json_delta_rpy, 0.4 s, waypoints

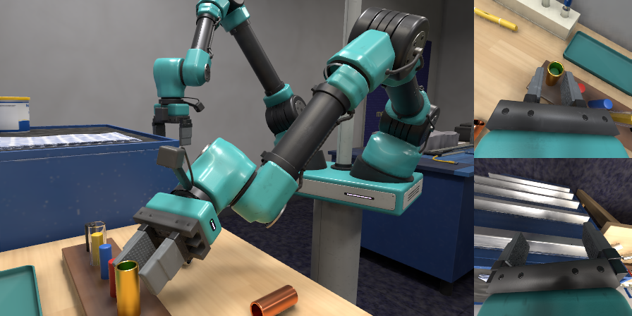R 500 -307 149, 0 0 -100, -8 100 0, 94. L 910 132 64, 87 13 -47, 15 -99 0, 32. Camera 1110 440 257, -76 -63 -17, -64 77 1

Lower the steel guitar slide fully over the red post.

{"right": {"position": {"x": 0.0, "y": 0.0, "z": 0.1}}, "left": {"position": {"x": -35.4, "y": -16.1, "z": 23.2}, "rotation": {"roll": -14.9, "pitch": 12.2, "yaw": 12.9}}}
